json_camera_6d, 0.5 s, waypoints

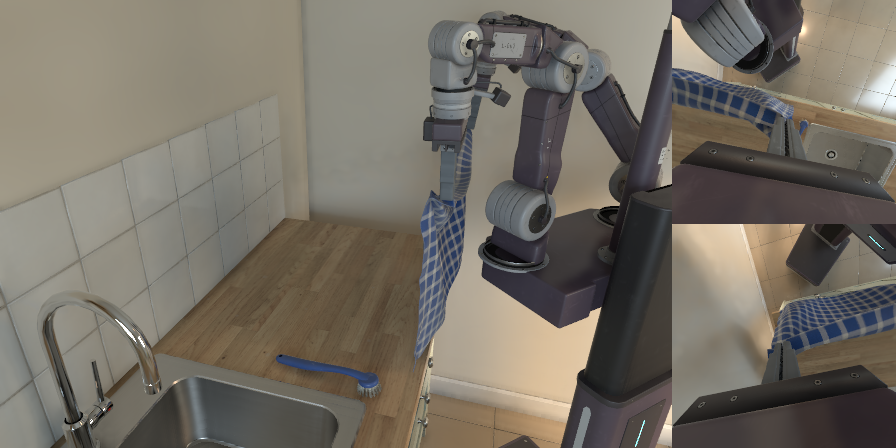R 378 -281 1366, -7 85 53, -31 48 -82, 2. L 205 -59 898, 6 88 46, -32 46 -83, 3. Camera 744, -1 -90 -43
{"right": {"position": [0.378, -0.281, 1.366], "rotation": [0.947, 0.225, -0.227, -0.311, 0.483, -0.818], "gripper": 0.002}, "left": {"position": [0.205, -0.059, 0.898], "rotation": [0.946, 0.100, -0.308, -0.319, 0.455, -0.832], "gripper": 0.003}}

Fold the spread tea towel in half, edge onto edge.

{"right": {"position": [0.294, -0.287, 1.395], "rotation": [0.891, 0.444, -0.093, -0.327, 0.484, -0.812], "gripper": 0.001}, "left": {"position": [0.119, -0.064, 0.929], "rotation": [0.946, 0.102, -0.307, -0.319, 0.455, -0.832], "gripper": 0.004}}
